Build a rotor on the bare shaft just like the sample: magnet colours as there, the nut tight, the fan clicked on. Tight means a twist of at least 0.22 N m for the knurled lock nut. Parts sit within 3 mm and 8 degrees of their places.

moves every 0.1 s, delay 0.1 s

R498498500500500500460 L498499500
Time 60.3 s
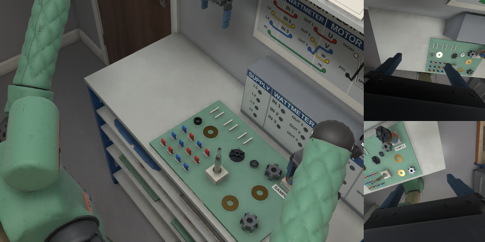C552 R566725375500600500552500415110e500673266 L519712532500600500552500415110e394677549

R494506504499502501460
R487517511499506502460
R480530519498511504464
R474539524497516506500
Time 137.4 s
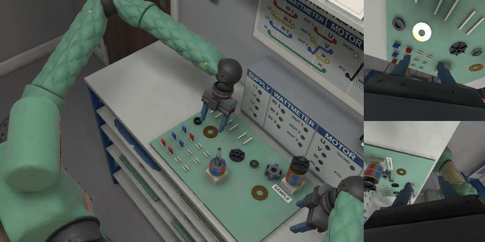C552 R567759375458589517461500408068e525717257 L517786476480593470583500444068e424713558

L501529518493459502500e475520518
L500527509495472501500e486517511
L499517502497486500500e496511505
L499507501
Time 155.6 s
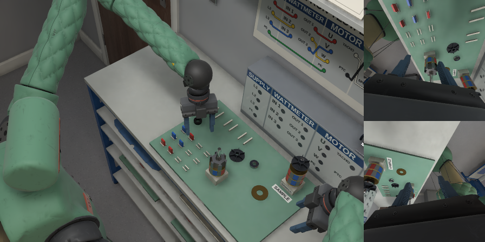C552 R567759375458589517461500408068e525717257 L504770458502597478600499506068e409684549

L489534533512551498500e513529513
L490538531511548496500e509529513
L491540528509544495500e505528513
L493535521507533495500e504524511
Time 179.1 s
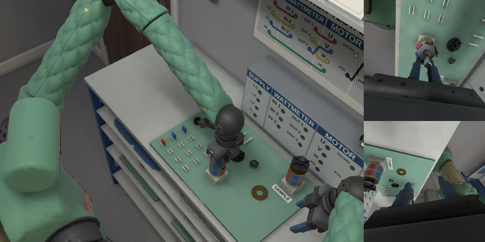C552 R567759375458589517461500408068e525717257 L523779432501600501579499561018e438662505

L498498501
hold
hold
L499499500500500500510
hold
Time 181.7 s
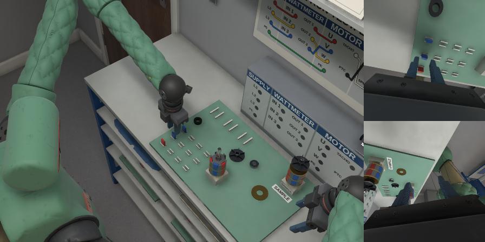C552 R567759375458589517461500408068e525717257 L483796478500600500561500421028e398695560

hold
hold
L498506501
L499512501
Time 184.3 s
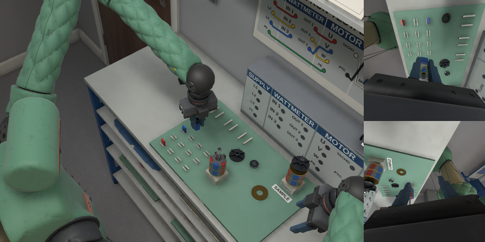C552 R567759375458589517462500408068e525717257 L505767461499600500590500544018e410664530

L537484467500445499500e534472436
L538489464500447500500e536478433
L531500467500455500500e536491448
L521510473500464499500e535503469
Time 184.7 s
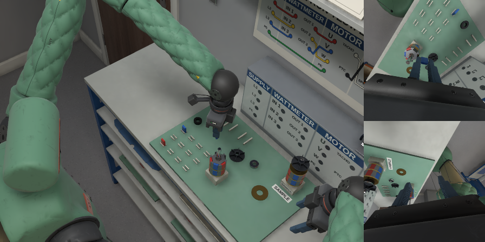C552 R567760375458589517462500408068e525717257 L521761447499600500532500595018e421651504

L508518482500474499500e527506482
L497522490500482499500e519504484
L492518495500489499500e513502487
L494510498e511503493
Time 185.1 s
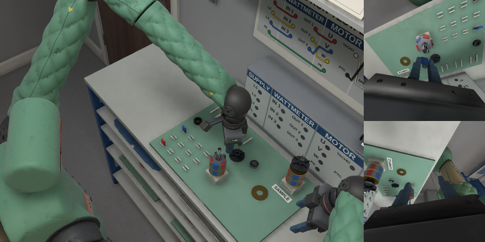C552 R567760375458589517462500408068e525717257 L526769438500600500489500599018e430650492

L498504500500499500500e510505498
L499502501
L499501501
hold
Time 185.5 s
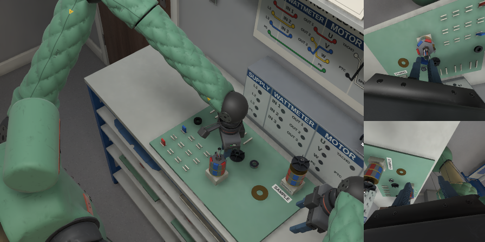C552 R567759375458589517461500408068e525717257 L525771437500600500487500599018e430650491

L498500500
hold
hold
hold
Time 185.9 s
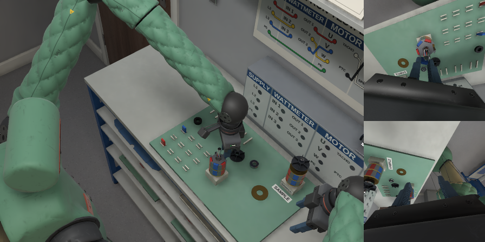C552 R567759375458589517461500408068e525717257 L525772437500600500487500599018e431650491

hold
L499500500
hold
L499501500500499500500
L499502500
L499503500
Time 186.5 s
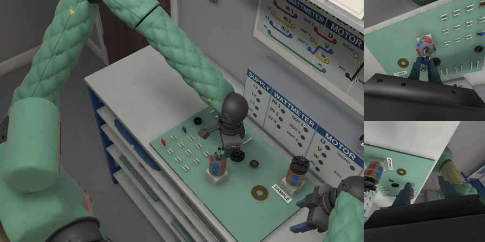C552 R567759375458589517461500408068e525717257 L525772437500600500486500599018e431650491

L499504500
L498504500
L498504500
L498504501
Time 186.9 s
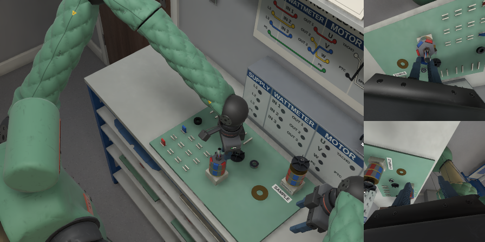C552 R567759375458589517461500408068e525717257 L526774437500600500486500599018e432651491

L499504501
L499504500
L499504500
L498504500
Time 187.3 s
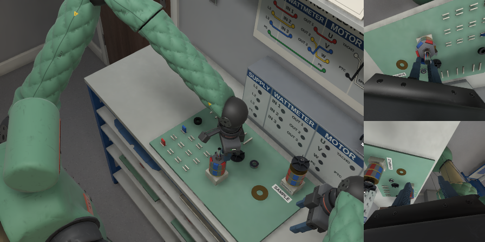C552 R567759375458589517461500408068e525717257 L526777437499600500486500599018e433651491

L498503501
hold
hold
hold
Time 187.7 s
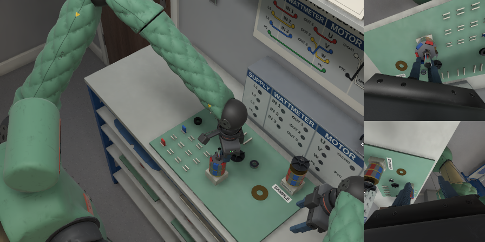C552 R567759375458589517461500408068e525717257 L525778437500600500486500599018e434652491

L499499500500500500510
hold
hold
hold
L500493501499502500500
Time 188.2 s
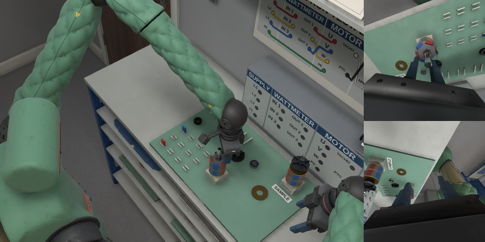C552 R567759375458589517461500408068e525717257 L526779437499600500486500599028e434652490

L504484501499504500500
L506472504500511499500
L506460506500522499500e497507518
L500459511500528500500
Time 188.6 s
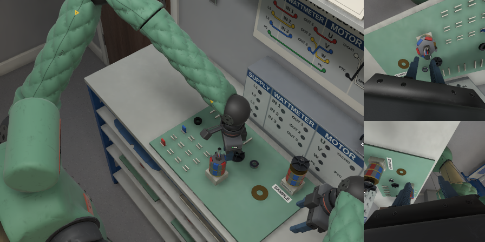C552 R567759375458589517461500408068e525717257 L527773438500600500494500600028e433652494

L490466515500529500500
L478478519500532500500
L467490522500537500500e482516543
L459502524500543500500e481522548
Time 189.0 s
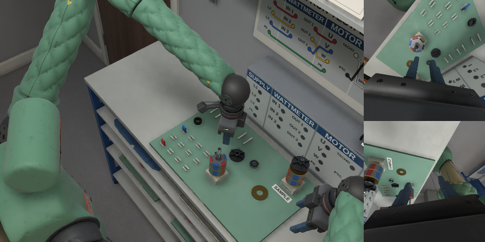C552 R567759375458589517461500408068e525717257 L524759444500600500536500593028e425655508

L455511525500548500500e481529552
L455518524500551500500e483535553
L456522522500552501500e484538550
L457525521500553501500e485540547
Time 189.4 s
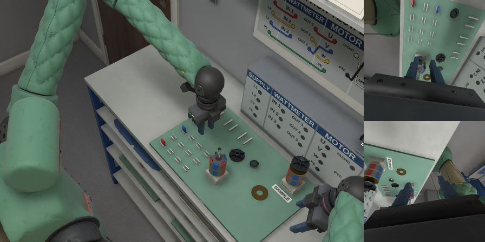C552 R567759375458589517461500408068e525717257 L505764455501600500591499542028e412669535

L459527520500551500500e485540543
L458530519500551500500e484541541
L457534519500551500500e483543538
L459536519500547501500e483542534
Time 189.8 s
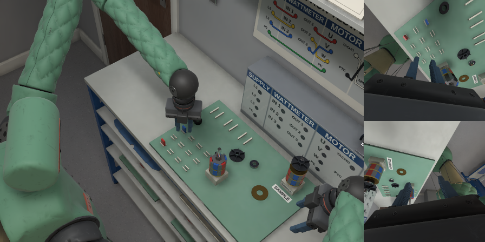C552 R567759375458589517461500408068e525717257 L490775463501600500597499477028e405681548

L463538517500541501500e486540529
L472535513500531500500e491533521
L483528507500520500500
L492517503501510500500
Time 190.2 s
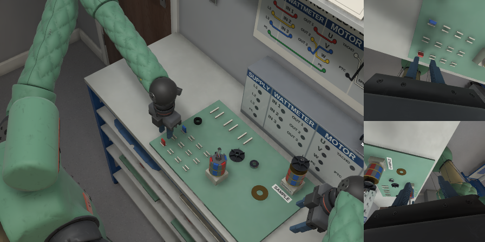C552 R567759375458589517461500408068e525717257 L475792470500600499565499424028e397698562

L497508500
L499501500
hold
hold
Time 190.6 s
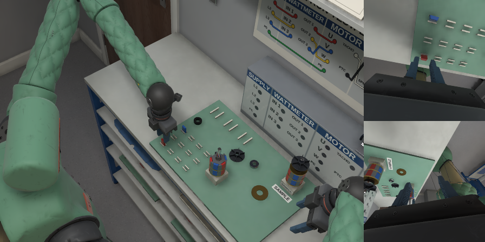C552 R567760375458589517461500408068e525717257 L474796470500600500560500420028e398699562

L498506501
L499512500
L499513500
L499508500499500500500
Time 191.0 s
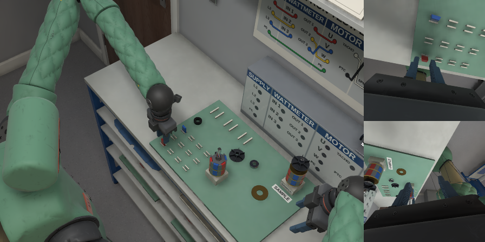C552 R567759375458589517461500408068e525717257 L474799471500600500561500420028e400702563

hold
L498500500500500500500
hold
hold
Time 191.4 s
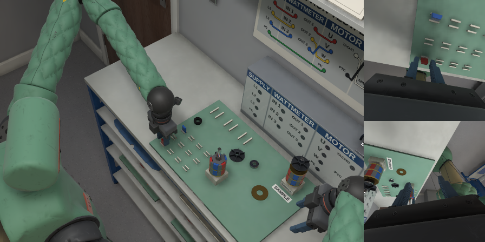C552 R567759375458589517461500408068e525717257 L474801471500600500561500420028e400702563

L500499500500500500488
Le504499499
hold
hold
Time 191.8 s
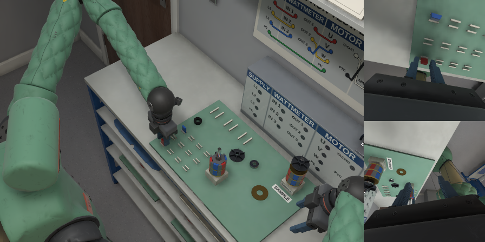C552 R567759375458589517461500408068e525717257 L474801471500600500561500420018e400701563

L498497501500499500500
L498489501500496500500
L500479500500490500500
L505469497500475500500e498481491
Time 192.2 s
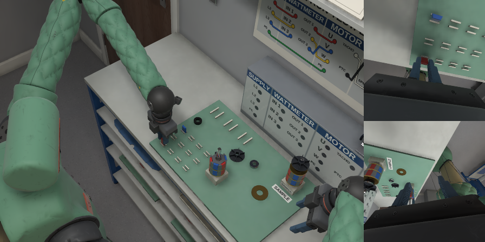C552 R567759375458589517461500408068e525717257 L474799471500600500562500422018e399701563

L509464494500461500500e501471484
L514466491500452500500e506468480
L519469490500447500500e511467476
L522474490500445500500e515467473
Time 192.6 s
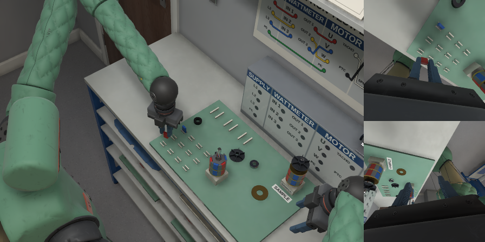C552 R567759375458589517461500408068e525717257 L478786468500600500592500461018e398690557

L523477489500445499500e516467471
L522481489500446499500e517468469
L522482488500446500500e518468466
L522484488500446500500e519468463
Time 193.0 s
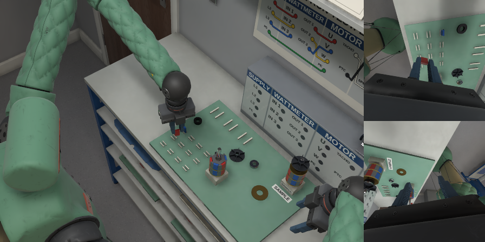C552 R567759375458589517462500408068e525717257 L488777464500600500592500539018e402675545

L523485487500446499500e518468460
L524487487500445499500e519469456
L524488487500445500500e520470453
L525489487500446500500e521472451
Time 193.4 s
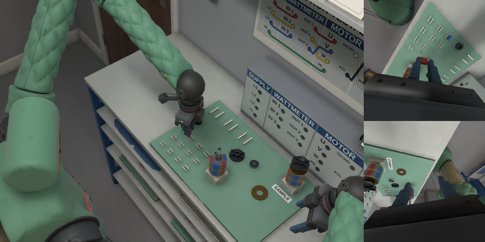C552 R567759375458589517462500408068e525717257 L499771457500600500528500596018e409657523

L527489486500445499500e522473447
L528491484500445499500e524476443
L529492483500446500500e526479440
L529495482500449500500
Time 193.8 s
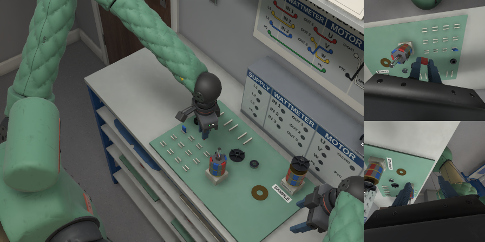C552 R567759375458589517461500408068e525717257 L509767452500600500460500592018e413648506

L529499481500453499500e531493450
L520505484500465499500e529504473
L510510487500476500500e526511492
L502510493500487500500e520513504
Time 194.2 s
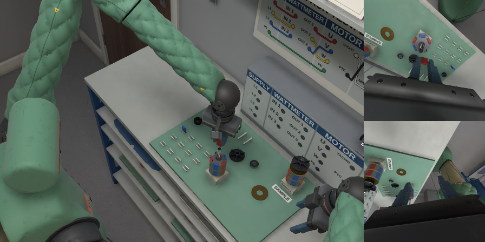C552 R567760375458589517461500408068e525717258 L522768443500600500411500545018e424644486

L499505498e515511509
L498501500e512510511
L498501500e512511512
Le511512512
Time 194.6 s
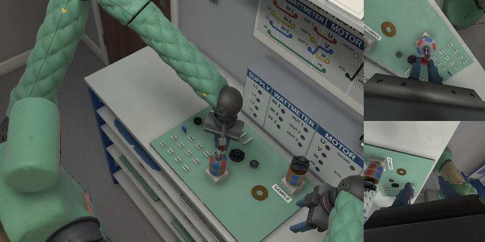C552 R567759375458589517462500408068e525717257 L522771442500600500407500538018e426647490

L499500500e511511512
Le510509507
hold
hold
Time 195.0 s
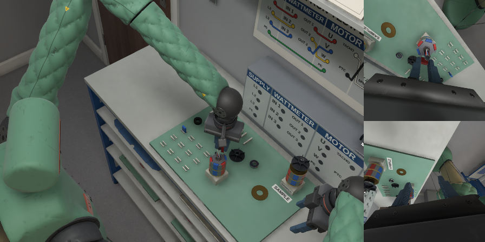C552 R567759375458589517461500408068e525717257 L522771442500600500407500538018e427648493

hold
hold
L498500501500498500500e510507503
L498501500500497501500e511509506
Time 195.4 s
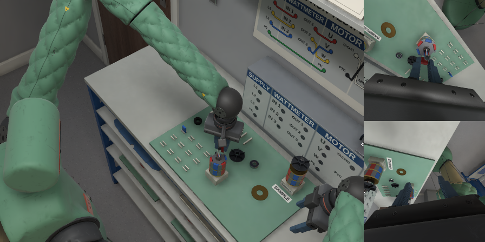C552 R567759375458589517461500408068e525717257 L522771442500600500407500538018e427649494

L498502500e512511509
L499502500500499500500e512512510
L499502500e511510507
L498503500e511507502
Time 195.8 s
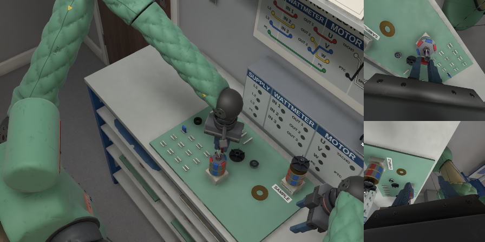C552 R567759375458589517461500408068e525717257 L522773442499600500406499535018e428651497

L498504500
L498504500
L499504500
L499504501
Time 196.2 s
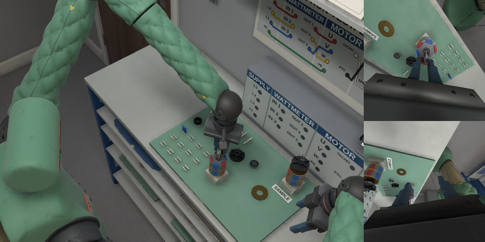C552 R567759375458589517461500408068e525717257 L522775442499600500406499535018e429652497

L499505501
L498505500
L498504500
L499503500
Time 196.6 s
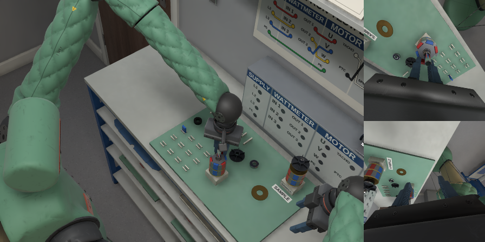C552 R567759375458589517461500408068e525717257 L522777442499600500406499535018e431653497

L499502500
hold
hold
hold
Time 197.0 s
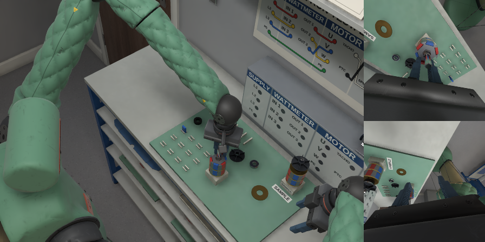C552 R567759375458589517461500408068e525717257 L522779442499600500406499535018e431653497

L498498501500500500510
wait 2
L499499500
L499495502500502500500
L500486505500506500500
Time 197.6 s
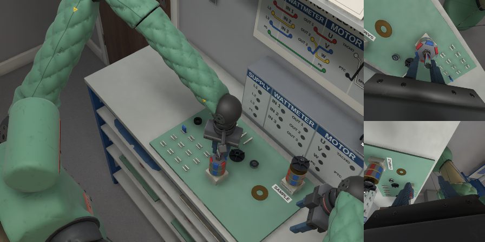C552 R567759375458589517461500408068e525717257 L522779442499600500406499535028e431653497

L499479512500517500500
L495476519500533500500
L489480525500545500500
L485487528499551500500e489529552
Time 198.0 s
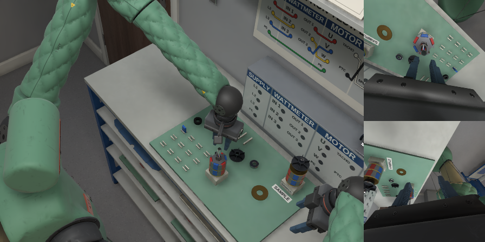C552 R567759375458589517461500408068e525717257 L521770447499600501423499564028e426658512

L482496528499554500500e490533551
L481501525500555500500e492535547
L481505523500556500500e493537545
L482507522500555500500e493538541
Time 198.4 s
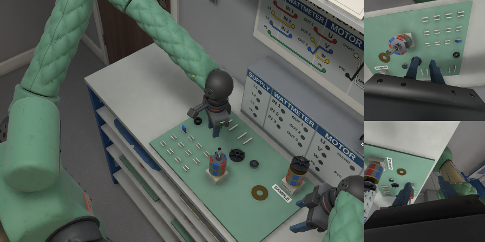C552 R567759375458589517461500408068e525717257 L514769459500600501492499600028e419671533

L482509521500554500500e493537537
L482511521500555500500e493538535
L483511519500554500500e493537532
L483513519500555500500e492537530
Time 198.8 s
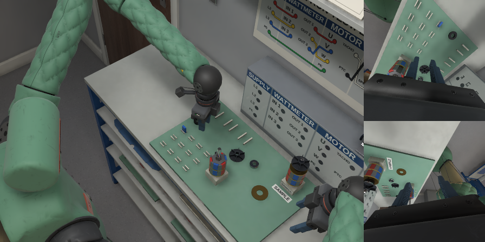C552 R567759375458589517461500408068e525717257 L508774468500600501565499576028e414686548

L483513518500554500500e492535526
L483514519500555500500e491535525
L482517519500556501500e490536524
L482518519500554501500e490534521
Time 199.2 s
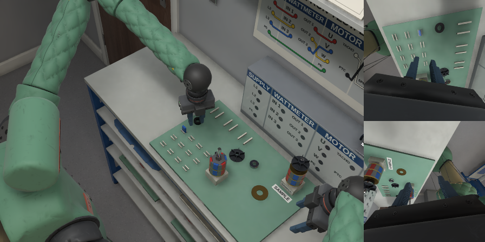C552 R567759375458589517461500408068e525717257 L501780475501600500600499507028e408699559

L482522519500554500500e488534520
L483524519500553500500e488533519
L484525516500545500500e491530515
L490522510500531500500
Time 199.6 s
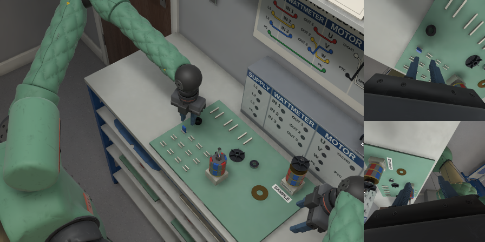C552 R567759375458589517461500408068e525717257 L495788482500600500582500442028e403709565

L495516504500517500500
L497508501
hold
hold
